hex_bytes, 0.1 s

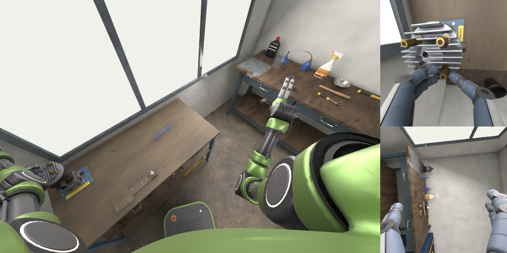R 488 493 562, 46 0 89, 0 -100 0, 126, tips 0 -87 139, 12 86 140, -12 85 140. L -824 756 178, -20 98 9, 54 19 -82, 20, tips 0 19 145, 12 -18 147, -12 -18 146. Base. Camera 1029, 0 82 57, 100 0 0

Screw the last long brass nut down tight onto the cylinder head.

80080080080080080000F8008008008008008008008008007FD8088028078037F6D62800800800800800800800800800800800800
